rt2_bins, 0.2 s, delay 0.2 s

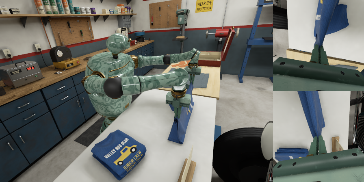R 610 -176 180, 2 0 -100, 100 0 2, 4. L 609 264 180, 2 -1 -100, -100 1 -2, 4. Base. Camera 732 -768 631, -46 77 -45, 88 48 -8

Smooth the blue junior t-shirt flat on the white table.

0 125 128 124 128 124 128 249 125 128 123 128 124 128 251 128 128 128
